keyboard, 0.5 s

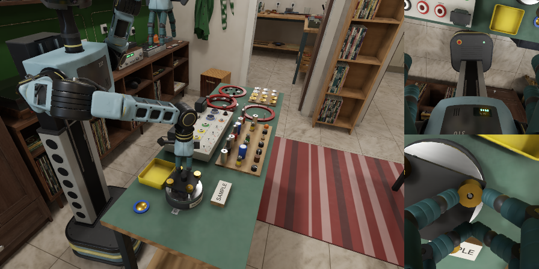R -48 578 642, 0 100 0, 0 0 100, 18, tips 19 -18 130, 19 16 130, -19 6 126, -19 -5 126. L -129 171 852, 0 100 0, -19 0 -98, 112, tips 19 66 131, 19 -66 131, -19 -66 131, -19 66 131. Base. Camera 680, 2 56 83, 100 -3 0

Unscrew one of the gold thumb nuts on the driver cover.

R> a4 w9 q31 x15 thumb 0 -4 3 index 0 4 5 middle 0 6 7 ring 0 -6 6
